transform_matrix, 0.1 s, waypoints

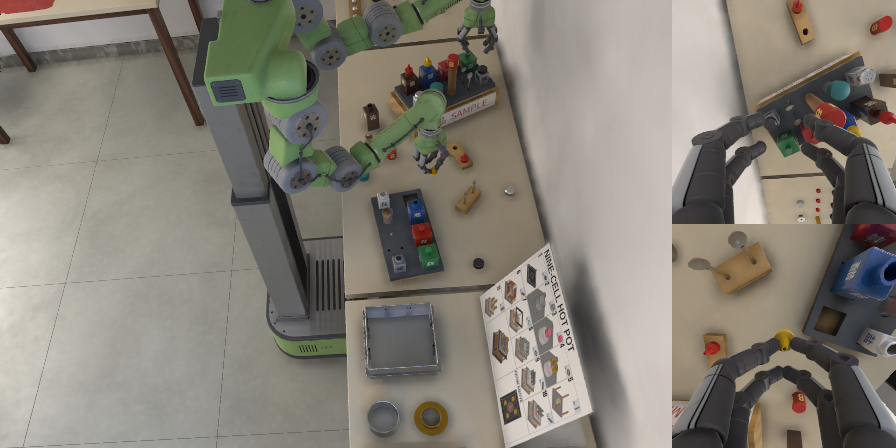R 416 13 121, 1 1 -100, -89 -45 -1, 9, tips 18 -11 147, 18 15 147, -18 4 146, -18 -7 146. L 591 336 284, 0 0 -100, -99 11 0, 42, tips 18 29 147, 18 -29 147, -18 -29 147, -18 29 147. Base. Camera 268 -1223 1612, -8 57 -82, 99 -2 -11
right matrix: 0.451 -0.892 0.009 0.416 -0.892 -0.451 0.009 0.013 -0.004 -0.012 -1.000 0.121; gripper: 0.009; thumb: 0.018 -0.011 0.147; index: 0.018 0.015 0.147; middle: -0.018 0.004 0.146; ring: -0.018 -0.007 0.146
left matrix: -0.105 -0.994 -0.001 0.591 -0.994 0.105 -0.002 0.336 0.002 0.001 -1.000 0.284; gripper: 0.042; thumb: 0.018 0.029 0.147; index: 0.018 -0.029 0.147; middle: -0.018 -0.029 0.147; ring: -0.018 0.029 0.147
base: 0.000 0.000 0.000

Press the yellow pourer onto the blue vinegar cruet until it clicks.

right matrix: 0.339 -0.941 -0.001 0.384 -0.941 -0.339 0.000 -0.057 0.000 0.001 -1.000 0.144; gripper: 0.000; thumb: 0.018 0.000 0.142; index: 0.018 -0.003 0.140; middle: -0.018 -0.010 0.139; ring: -0.018 0.006 0.139
left matrix: -0.114 -0.994 0.000 0.591 -0.994 0.114 -0.001 0.336 0.001 0.000 -1.000 0.284; gripper: 0.043; thumb: 0.018 0.030 0.146; index: 0.018 -0.030 0.147; middle: -0.018 -0.028 0.147; ring: -0.018 0.028 0.147
